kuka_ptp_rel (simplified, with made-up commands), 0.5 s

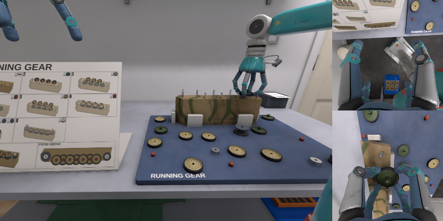R joints -16 93 14 90 -87 88 83, 313 -645 955, 0 0 -100, -5 100 0, 44, tips 0 -29 123, 28 0 123, 0 28 123, -29 0 123. L joints 110 19 -70 75 -73 97 -10, 415 -52 1112, 0 0 -100, 0 -100 0, 126, tips 0 73 123, 73 0 123, 0 -73 123, -73 0 123. Torso joints 444. Base. Head -43 21. Camera 145 -64 1076, 68 -64 -36, -68 -73 0

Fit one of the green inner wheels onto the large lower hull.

R: PTP_REL {A1 0.62, A2 -0.79, A3 -1.95, A4 0.19, A5 -0.81, A6 -1.35, A7 0.10}
R: GRIP(28.9)
